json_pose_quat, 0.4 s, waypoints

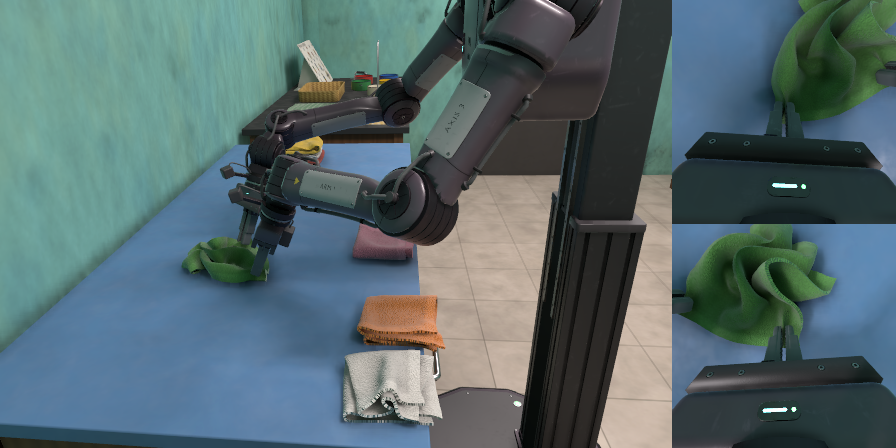R 610 -116 787, 28 31 -91, 75 -66 1, 5. L 541 22 786, 39 2 -92, 4 -100 0, 5. Base. Camera 250 903 1285, 13 -90 -41, -99 -12 -4
{"right": {"position": [0.610, -0.116, 0.787], "rotation": [0.086, -0.889, -0.405, -0.197], "gripper": 0.005}, "left": {"position": [0.541, 0.022, 0.786], "rotation": [0.004, -0.980, -0.021, -0.198], "gripper": 0.005}, "base": [0.000, 0.000, 0.000]}

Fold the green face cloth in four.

{"right": {"position": [0.600, -0.112, 0.826], "rotation": [0.075, -0.904, -0.358, -0.220], "gripper": 0.006}, "left": {"position": [0.538, 0.030, 0.824], "rotation": [0.003, -0.976, -0.021, -0.218], "gripper": 0.006}}
